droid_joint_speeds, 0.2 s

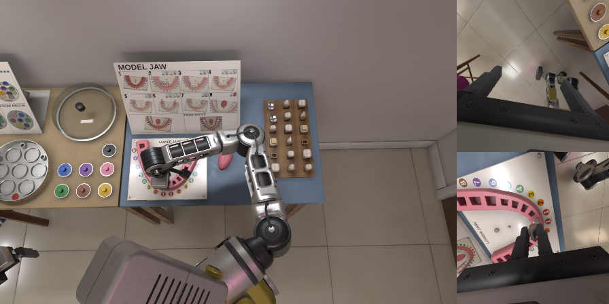R joints 75 30 -75 105 -101 101 21, 416 -94 107, 0 -1 -100, -78 63 0, 15. L joints -24 125 26 97 121 -84 21, 414 375 259, 0 0 -100, 0 -100 0, 110. Torso joints 419. Base. Camera 60 -99 1207, 26 -19 -95, -61 -79 -1

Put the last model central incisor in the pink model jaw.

[-0.01, -0.35, -0.05, -0.33, -0.10, -0.03, 0.43, 1.00, 0.00, 0.00, 0.00, 0.00, 0.00, 0.00, 0.00, 0.00, 0.000, 0.000, 0.000, 0.00]
